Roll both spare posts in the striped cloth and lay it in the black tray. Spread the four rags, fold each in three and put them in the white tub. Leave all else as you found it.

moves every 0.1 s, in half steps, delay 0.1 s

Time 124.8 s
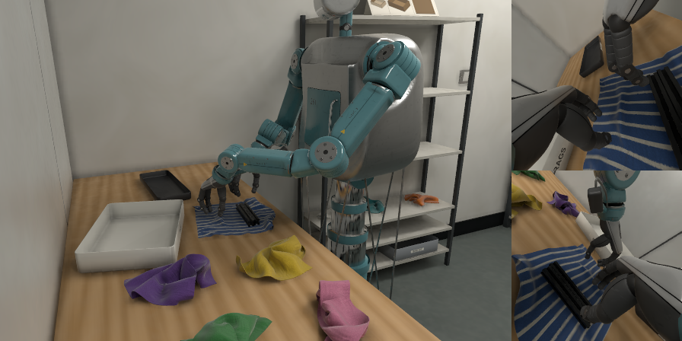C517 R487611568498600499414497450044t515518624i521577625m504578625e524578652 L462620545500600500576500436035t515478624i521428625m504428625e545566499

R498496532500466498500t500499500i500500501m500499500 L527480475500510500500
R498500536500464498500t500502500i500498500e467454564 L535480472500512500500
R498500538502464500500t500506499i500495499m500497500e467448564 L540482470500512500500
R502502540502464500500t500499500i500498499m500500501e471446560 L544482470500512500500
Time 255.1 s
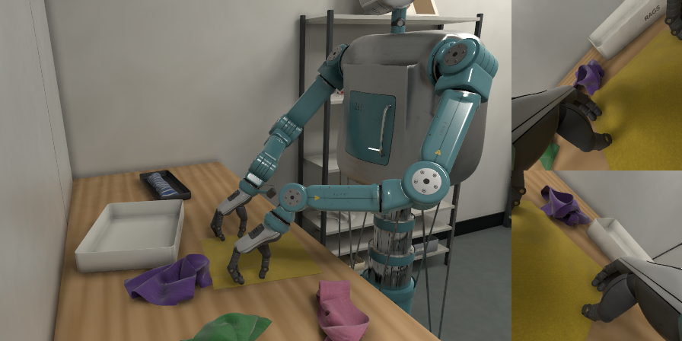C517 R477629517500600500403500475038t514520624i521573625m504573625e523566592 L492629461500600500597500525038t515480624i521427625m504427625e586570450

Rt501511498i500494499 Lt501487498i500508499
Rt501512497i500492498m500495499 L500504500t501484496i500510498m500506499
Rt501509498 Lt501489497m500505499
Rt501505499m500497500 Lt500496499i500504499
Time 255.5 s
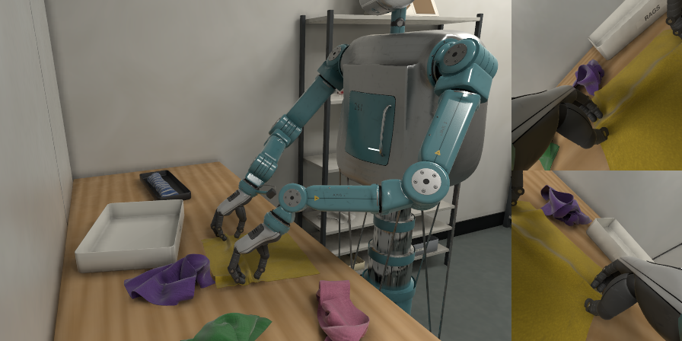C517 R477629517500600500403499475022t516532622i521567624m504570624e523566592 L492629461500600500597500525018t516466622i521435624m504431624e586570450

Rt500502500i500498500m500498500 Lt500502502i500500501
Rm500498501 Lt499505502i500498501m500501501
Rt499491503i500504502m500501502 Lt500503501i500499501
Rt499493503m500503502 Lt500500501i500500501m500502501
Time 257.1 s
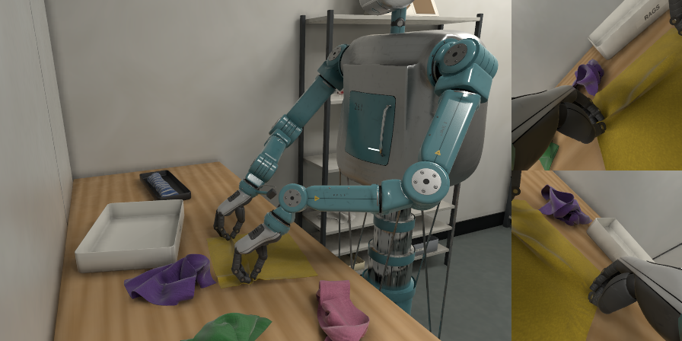C517 R477629517500600500403500475000t516544621i521558623m504559623e523566592 L492629461500600500597500525000t516458622i521444623m505443623e586570450

Rm500495499 Lt502483493i500512496m500504499
Ri499487495 Li500513495
Rt502516493m501495498 Lt502482492m500504499
Ri499486495m501495498 Lt502482492i499514495m500504499
hold
Lt502481492
Rm500494498 Li498515494m500504498
hold
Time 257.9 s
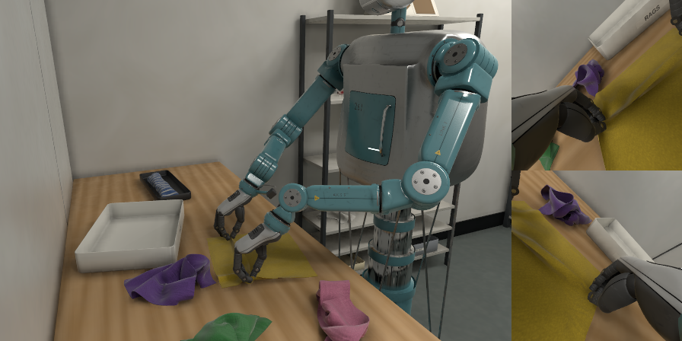C517 R477629517500600500403499475000t516544622i521558624m505558624e523566592 L492629461500600500597500525000t517457622i522444625m504447623e586570450

R502496500t502517493 L502498500t502480491
R506486502 L506486500
R510474501t502518492i499486494 L510476501
R514470503500500502500i499485494m500494497 L512470503498500502500
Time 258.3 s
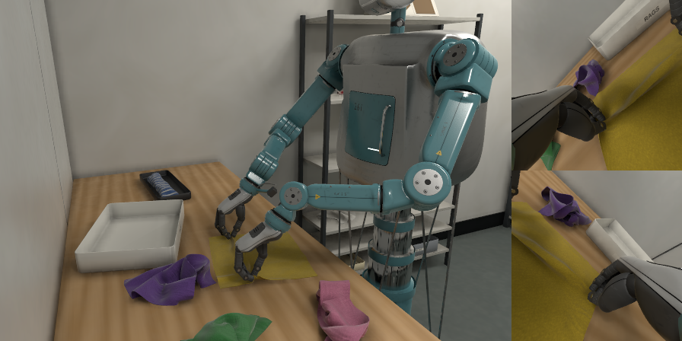C517 R478627517500600500403500475000t516544622i521558625m504558624e523566593 L493627461500600500597500525000t517457623i522444625m504448623e587570450

R518472505 L516472503498500504500e517498481
R520474505500500502500 L520472503
R524474505500500504500 L522474505500500502500
R528476507500502504500e501500514 L524476507500500502500
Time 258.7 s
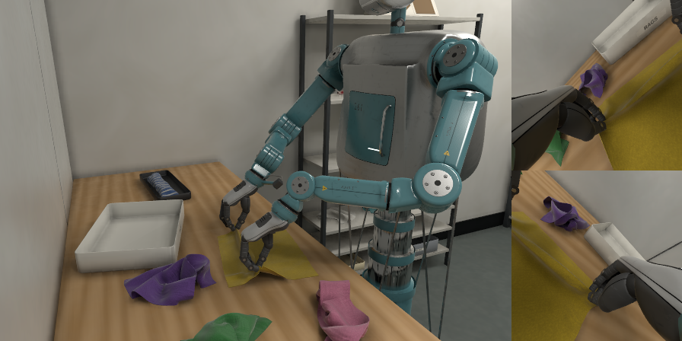C517 R482621518498600500403498475000t516544622i520558625m504558624e523566596 L497621462498600499597502525000t517457623i522444625m504448623e590570446

R530480508498502504500 L528478507500502504500
R530480506 L530482506498502504500
R534484506500500504500 L532484506498500504500
R534486508500500504500 L532486506498500504500
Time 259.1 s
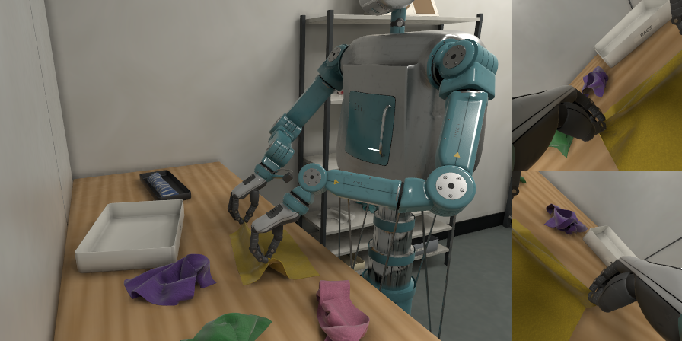C517 R487617519496600499403496476000t516544622i520558625m504558624e524566599 L502617463495600499597505524000t517457623i522444625m504448623e596571444

R538490508500500504500 L534488506500502504500i498516493
R538490508498502504500 L536490508500502504500
R538494508498502504500 L536494508498500504500
R538498508498500504500 L536498508498500504500t502480491
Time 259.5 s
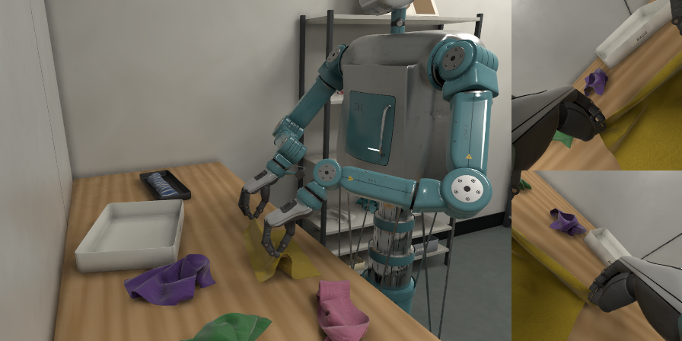C517 R496614521492600498403492477000t516544622i520558625m504558624e526568602 L510614465492600498597508523000t516457623i522444625m504448623e604572442

R538502508500500504500e510506507 L534502508498502504500
R536504508500502504500 L534504506500502504500
R534506508500502506500 L534508506500500504500
R536510508 L532510506498500504500m501504498
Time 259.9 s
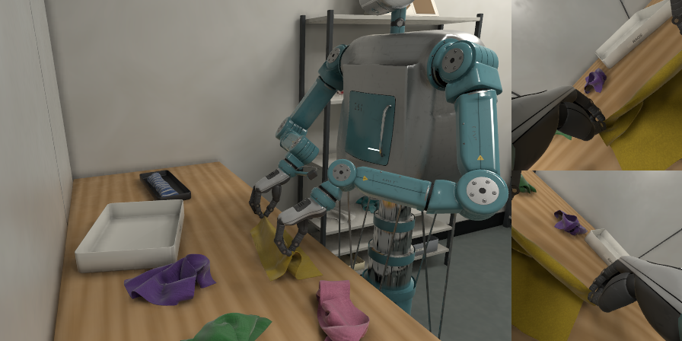C517 R503615523489599497403488478000t516544622i520558625m504558624e529570603 L517615466489599498597512523000t516456623i522444625m504448623e611572441

R534512508500500504500 L532512508498502504500
R530514506498500504500 L530514506
R528518507 L526518507500500502500
R526520507500500502500 L524520505498500504500
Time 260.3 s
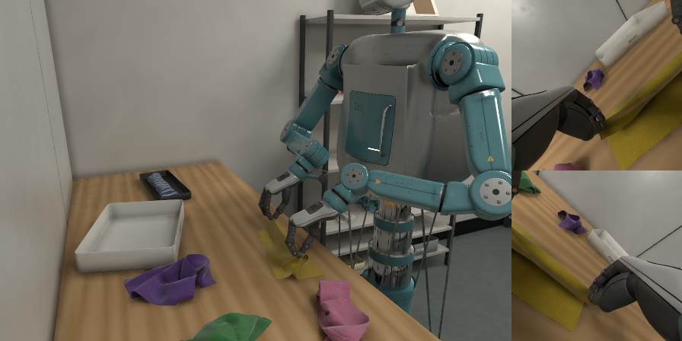C517 R510617524486599497404485478000t516544622i520558625m504558624e533572605 L523617467486599497597514522000t516456623i522444625m505448623e618573441

R522522507500502502500 L520522505
R520524505498502502500 L518524503
R516526503498500502500 L516526503500500502500
R512526501e506504500 L514526503
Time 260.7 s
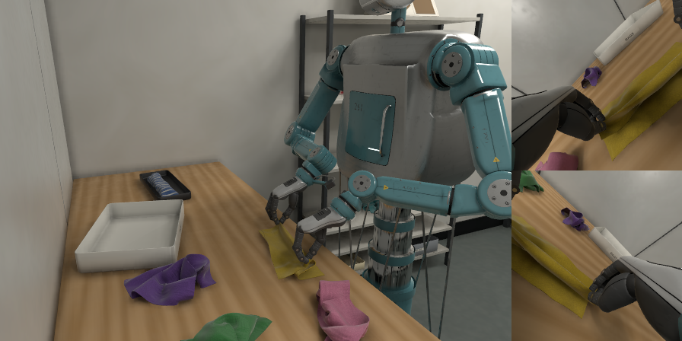C517 R515622525484599496404484479000t516544622i520558625m504558624e537574606 L527622468484599496596516522000t516456623i522444625m505448623e623573442

R510520501500500502500e502502498 L508522502
R504510502
hold
hold
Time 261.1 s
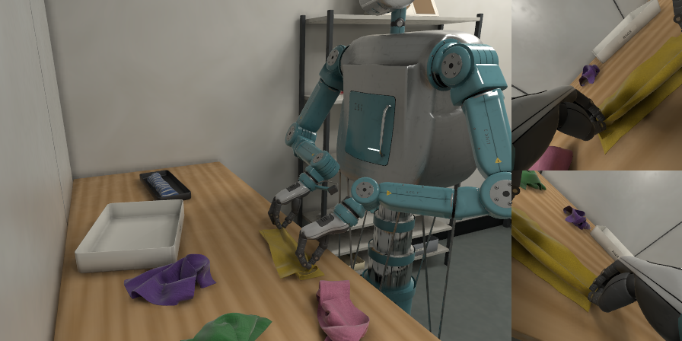C517 R516625526483598496404482478000t516544622i520558625m504558624e538575606 L529625468483599496596517522000t516456623i522444625m505448623e626574443

L502500500
L500498500500500502500
R498496500 L500490500498500508500
R496492498 L498482500495500516500e518498501
R494488498 L496476498493500524500
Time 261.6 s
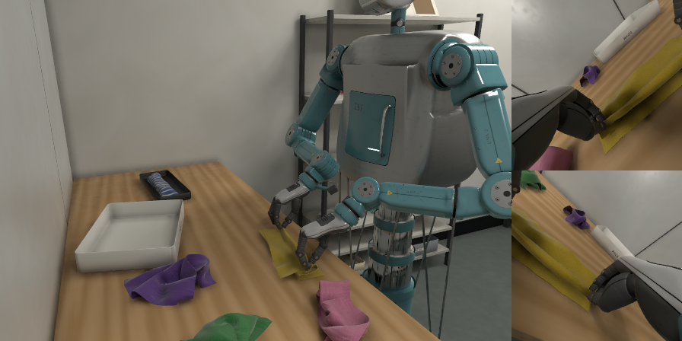C517 R516625526483598496404483478000t516544622i520558625m504558624e538575606 L529624468481598496596519522000t516456623i522444625m505448623e627574443

R494486498 L492474498493500526500
R492484498 L490476499493500528500
R492484496 L486478497494500532500
R490486497 L482480495494500532500
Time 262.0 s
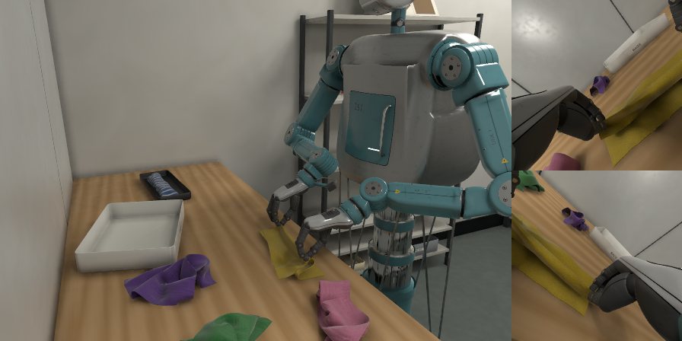C517 R515622525483598496404483478000t516544622i520558625m504558624e537574606 L526619468464593492590537521000t516456623i522444625m505448623e632574445

R490486497 L480482495492500532500
R488488497 L476484495492500532500
R488490495 L476488495492500530500e509518556
R488490495 L476492493493500526500e501518554
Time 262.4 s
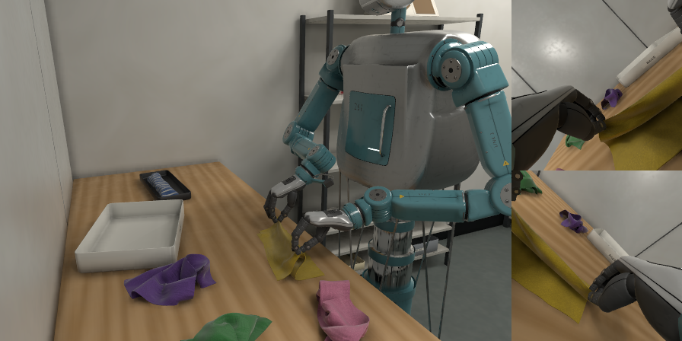C517 R513620525483598496404483478000t516544622i520558625m504558624e535573605 L522615467446583488581556518000t516456623i522444625m505448623e636577454

R490492497 L478496493495500522500e497516548
R494496498 L486498497497500514500
hold
hold
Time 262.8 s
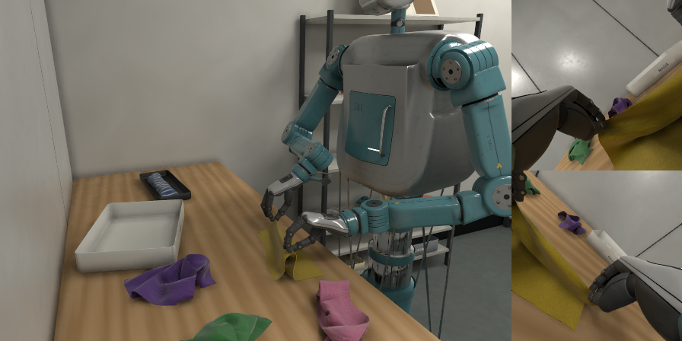C517 R511618524483598496404483478000t516544622i520558625m504558624e534573604 L517613466431571485569570516000t516456623i522444625m505448623e636580463

hold
hold
R502502500 L508502502
R504504502 L518504503
R508506502 L526508505
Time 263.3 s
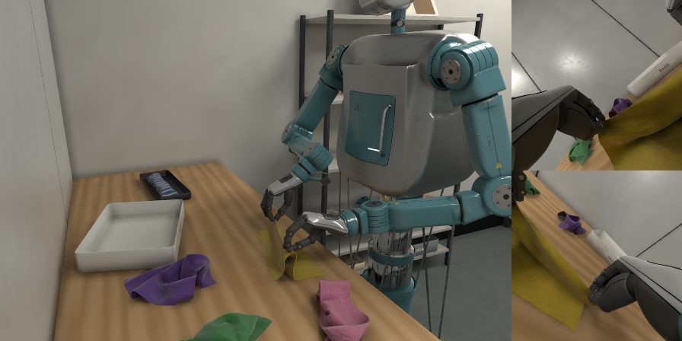C517 R511618524483598496404483478000t516544622i520558625m504558624e534573604 L517613466431571485569571516000t516456623i522444625m505448623e637580464

R508508502 L528512507
R508508502 L530514506
R506510502 L530516506
R508512504 L530518506
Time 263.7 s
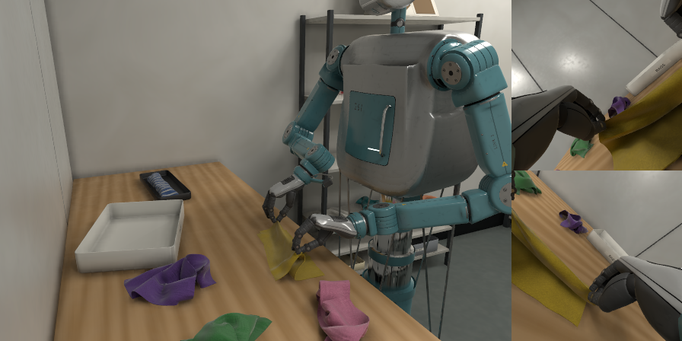C517 R512619524483598496404483478000t516544622i520558625m504558624e535574605 L523616467431571485569571516000t516456623i522444625m505448623e641579464

R508514504 L528520507
R508514502 L526522505
R506514502 L524524507
R506512502 L520522505
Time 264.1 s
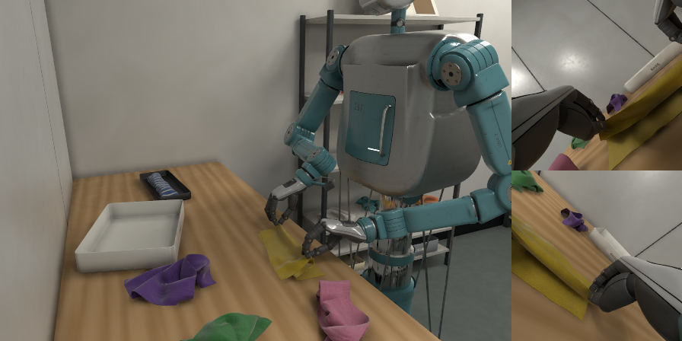C517 R514622525483598496404483478000t516544622i520558625m504558624e537574605 L528619468431571485569571516000t516456623i522444625m505448623e645577462

R506512502 L518520505
R506512502 L514518503
R504510500 L510516501
L504510502
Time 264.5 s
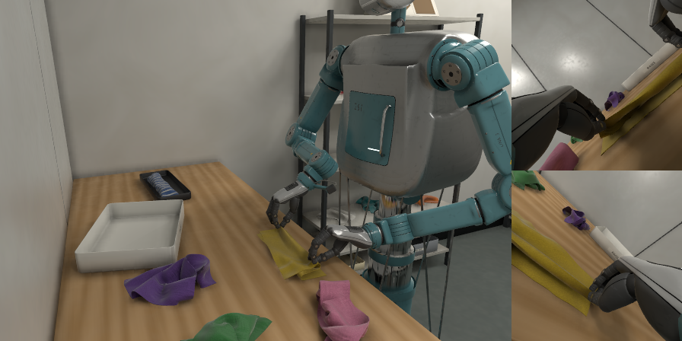C517 R515625525483598496404483479000t516544622i520558625m504558624e538575605 L533624469431571484569571516000t516456623i522444625m505448623e645576461

hold
R500500502
hold
hold
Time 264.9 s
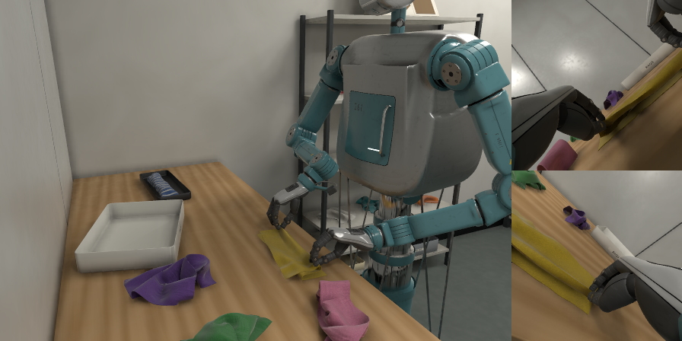C517 R515625525483598496404483478000t516544622i520558625m504558624e538575605 L533625470431571485569571516000t516456623i522444625m505448623e645576461

hold
Rt502515493i500486495m500495498 L498498500m500504498
Rt501513495i500488496 L498498498t501487494i499512495m500502499
R498498498t501508497i500491497m500497499 L496496498t500500499i499503498m499496501
Rt499497500i500498499m500501500 L496496498t499508501i499498500m499494502
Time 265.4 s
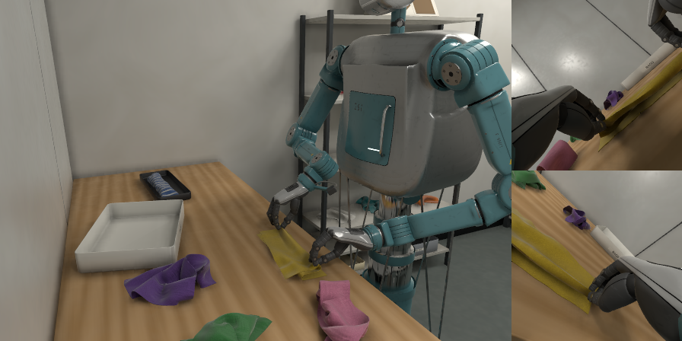C517 R515625525483598496404483478000t516543622i521558625m504558624e538575605 L533625469431571485569571516000t516456623i522444625m505447623e645576461

R498498500t499488502i500505500m500505501 L496496500t499513502i499493501m499489503
R498498500i500504500m500503501 L496496500t499511502i500495501m500494502
Rt499486502i500509501m500507501 L496496498t499510501i500492500m500493500
R500498498t500494501i500503501m500503501 L496494498t500503500i500498500m500498500
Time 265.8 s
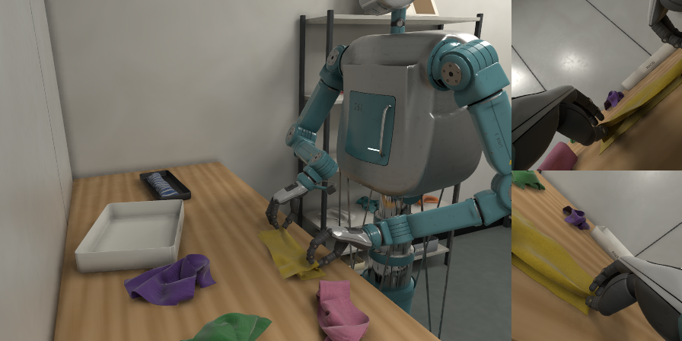C517 R515625525483598496404483478013t515534624i521561625m504561625e538575605 L532624469431571484569571516014t515468624i521438626m504438626e645576461

R500488500500500498500t500494500i500505500m500505500e490494499 L500488500502500494500t500504500i500496500m500495500
R500478500t500498500i500502500m500502500 L504480502503498488500t500502500m500498500
R498472500502498496500t500496500i500504500m500504500 L506474502503498484500t500504500i500496500m500496500
R498472500t500498500i500502500m500502500 L504468502503498484500t500502500i500498500m500498500e520498531
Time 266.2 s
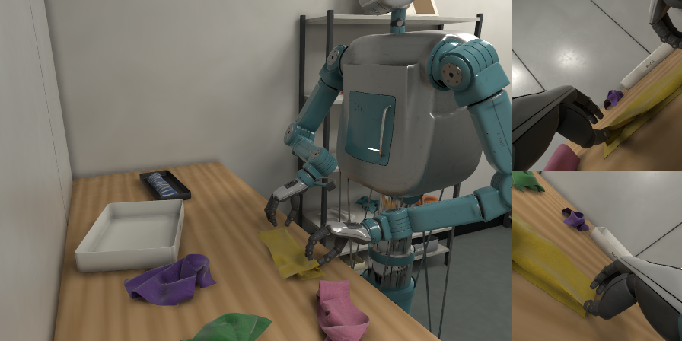C517 R515622525484599496404484478024t515527624i521566625m504566625e537574605 L533621469435575485573566517023t515472624i521434625m504434625e647576464

R498476500502498496500t500497500i500503500m500504500 L500472500505500482500t500504500i500496500m500496500e503496490
R500484498502500494500m500502500 L496482500507500476500t500502500i500498500m500498500
R498488496502498494500t500496500i500504500m500504500 L494490500506498470500t500505500i500496500m500496500
R496490492502496492500t500497500m500502500 L492494502508498466500t500503500i500498500m500498500
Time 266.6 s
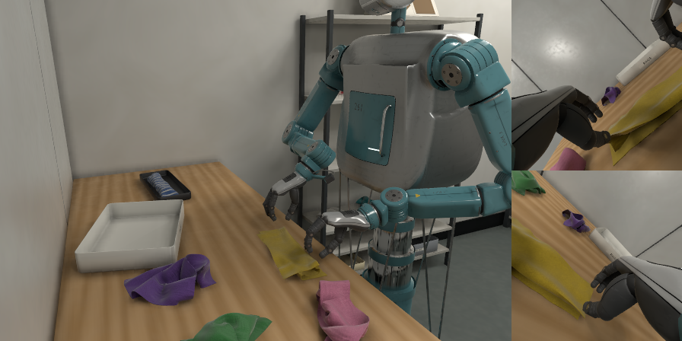C517 R515617525488599497403488477030t515524624i521569625m504570625e535573605 L533616469447584488582554520030t515475624i521431625m504431625e648575462

R494494492502498492500t500496500i500504500m500504500 L490496505510498465500t500505500i500496500m500496500
R491494488502498492500i500502500m500502500 L488496505510498463500t500502500i500498500m500498500
R491496486502498492500t500496500i500503500m500504500 L486496505510498465500t500504500i500496500m500496500
R491496484502496492500m500502500 L482496505510498465500t501502500i500498500m500498500
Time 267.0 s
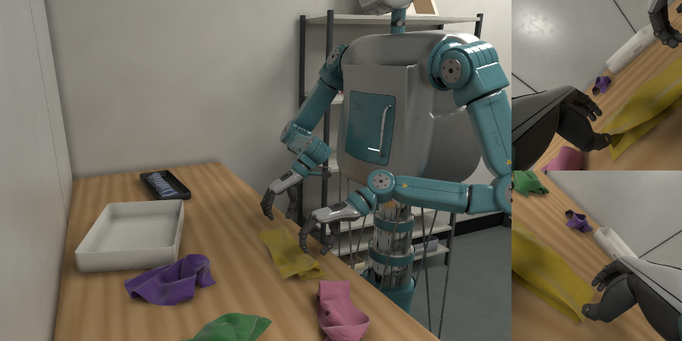C517 R513616523494600498403493475038t515521624i521573625m504573626e533572604 L531616470470595492592531524037t515479624i521427625m504427625e637575451

R491498484502496494500t500496500i500504500m500503500 L480498507508498468500t501504500i500496500m500496500
R489498485502498494500i500502500 L480498505507498472500t500502500i500498500m500498500
R491500484502498494500t500497500i500503500m500503500 L482498505507498476500t500503500i500497500m500497500
R493498486 L484498503507498478500
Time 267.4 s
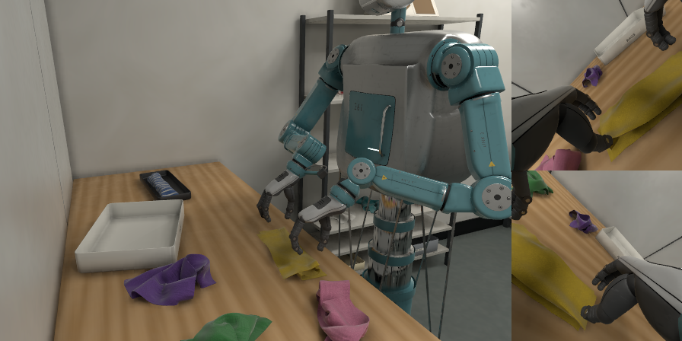C517 R512616520499600500404499473045t515517624i521577625m504577626e531572601 L528616472492600498596509527044t515483624i521424626m504423625e624577450

R494500492 L488500503505498486500t500502500
R498500498500500498500 L496500500
hold
hold
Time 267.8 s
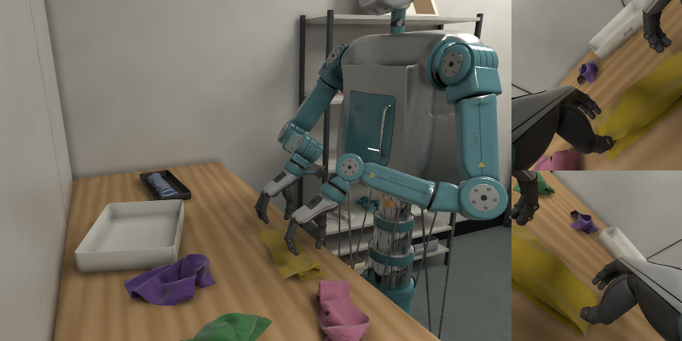C517 R511615518500600500404500472048t514516624i521578625m504578626e531571599 L527616472500600500596500528047t515484624i521422625m504422625e617578450

hold
hold
L494500498500508500500
R500500500 L490500499500518500500
L488500497500524500500
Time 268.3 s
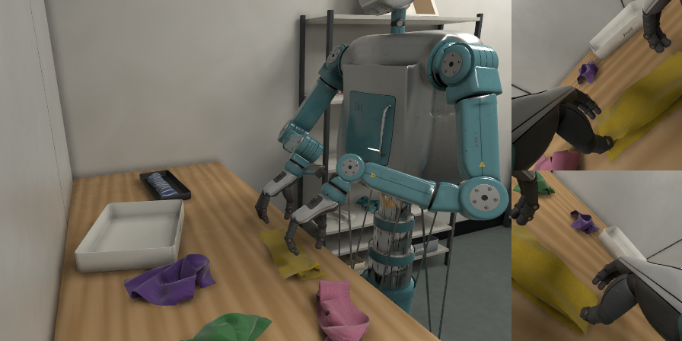C517 R511615518500600500404500472048t514516624i521578625m504578626e531571599 L527616472500600500597500526048t515485624i521422625m504422625e617577450

L488500497500524500500t500498500i500501500m500501500
L488500497500526500500t500499500
L486502497500528500500
L486502497500532500500
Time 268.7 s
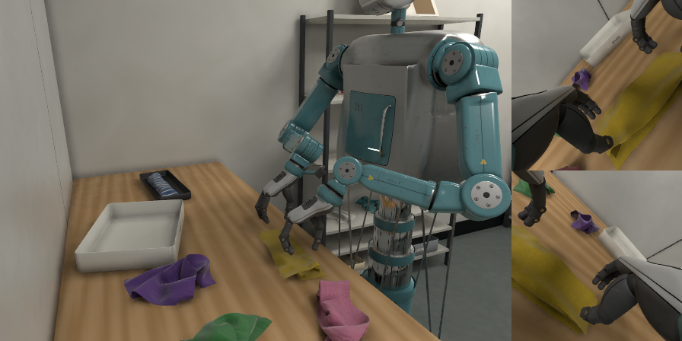C517 R511616518500600500404500472048t514516624i521578625m504578626e531571599 L524616472500600500599500511047t515484624i521422625m504422625e615575444

L486502497500532500500i500501500
L486502499500534500500t500499500m500501500
L486502499500534500500t500500501
L486504497502534500500t500496500i500503500m500502500
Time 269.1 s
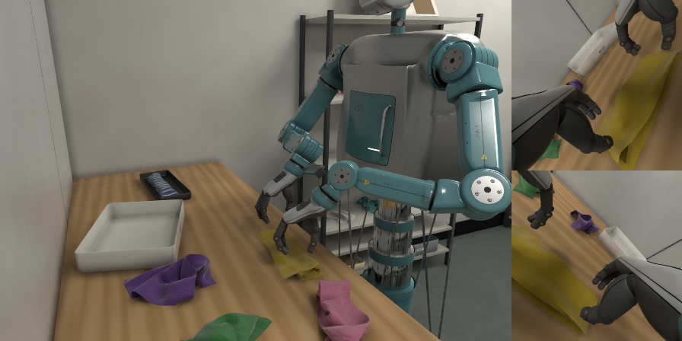C517 R511615518500600500404500472048t514516624i521578625m504578626e531571599 L521616471500600500599499485045t515483624i521423626m504423625e611571438

L486504497502536500500t500498500i500501500
L486504497500538500500
L488504497500538500500i500501500
L488506497500538500500i500501500
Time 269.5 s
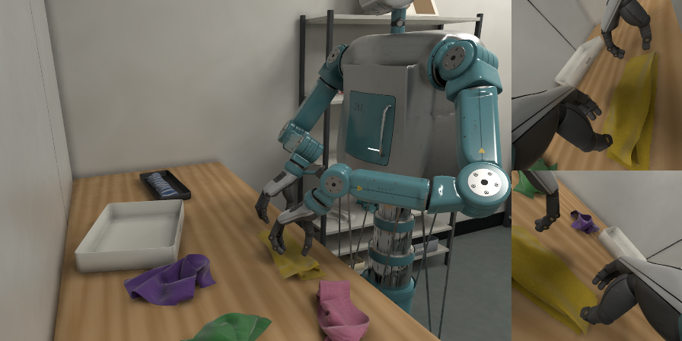C517 R511615518500600500404500472048t514516624i521578625m504578626e531571599 L518617471500600500592500460041t515481624i521425626m504425625e606566433

L488506499500538500500
L490506499500538500500t500499500m500501500
L490506499502538500500t499500500i500501500
L492508498502538500500t500496500i500503500m500502500
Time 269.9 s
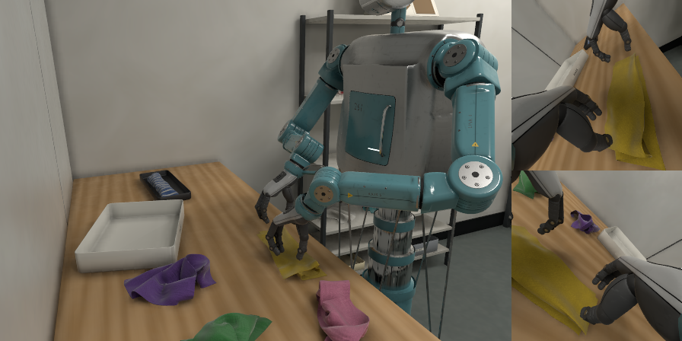C517 R511615518500600500404500472048t514516624i521578625m504578626e531571599 L516618470500600499580499440041t515481624i521426625m504425625e600563431

L492508498500538500500t500499500i500501500m501500500
L494508498500538500500t500499500m500501500
L494506500500536502500m500501500
L496508500500536502500
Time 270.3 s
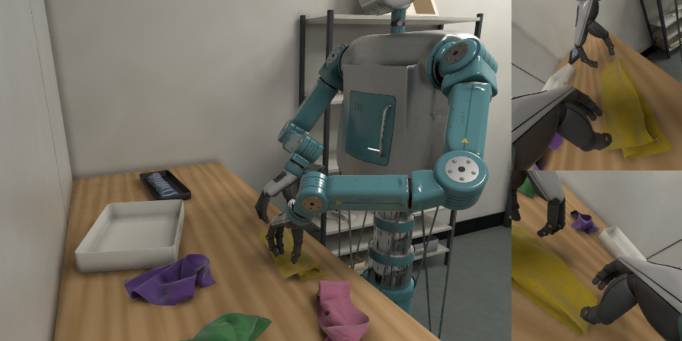C517 R511615518500600500404500472048t514516624i521578625m504578626e531571599 L514620470500600500557500418037t515479624i521427625m504426625e594561432

L496508500500534500500t500499500i500501500
L496510498500530500500
L498512500500524500500
L498514500498514500500
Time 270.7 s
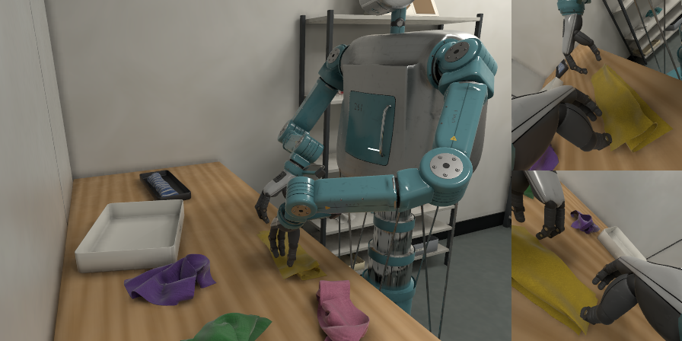C517 R511615518500600500404500472048t514516624i521578625m504578626e531571599 L513621470500600501536501407036t515479624i521428625m504427625e587560434

L498518500498506500500
L498522500500504500500
L500526500
L500524500500502500500
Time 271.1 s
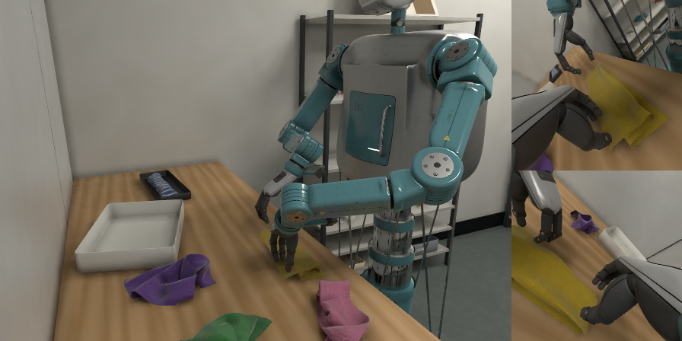C517 R511615518500600500404500472048t514516624i521578625m504578626e531571599 L513625470500600500529500404036t515479624i521428625m504427625e585560436

L500520500
L500512500
Li500499500
Lt500498500i500501500m500501500
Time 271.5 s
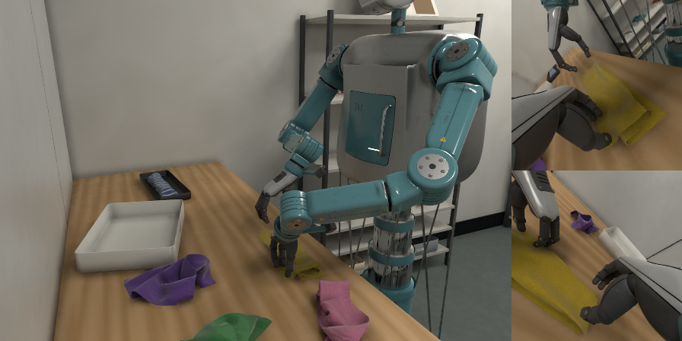C517 R511615518500600500404500472048t514516624i521578625m504578626e531571599 L513629470500600500528500404036t515479624i521429625m504427625e584561438

Lt500494499i500504499m500502499
Lt501490498i500507499m500503499
Lt501489498i500507499m500503499
Lt501487497i500509498m500505499
hold
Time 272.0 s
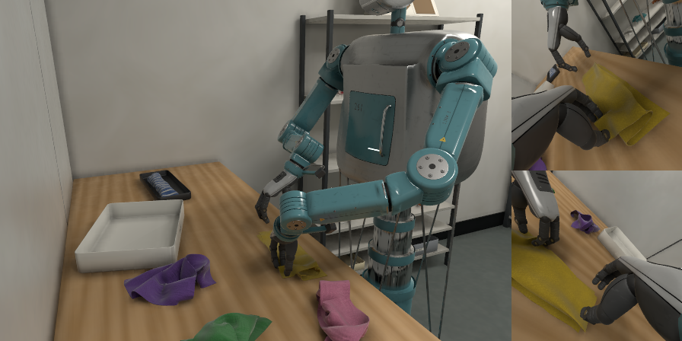C517 R511616518500600500404500472048t514516624i521578625m504578626e531571599 L513629470500600500528500404026t516473623i521433625m504430624e584561438

Lt500490497i500508498m500505499
Lt500495499i500505499
Lt500495499i499505499m500504500
hold
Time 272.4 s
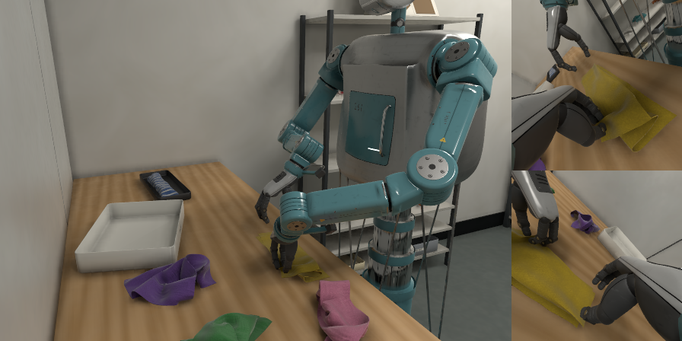C517 R511615518500600500404500472048t514516624i521578625m504578626e531571599 L513629470500600500528500404006t516460620i521442623m504436623e584561438

Lt500496499i500504499m500503500
Li500503500
Lt501494498i500505499m500503500
Lm500503500
Lt501490497i500508498m500504500
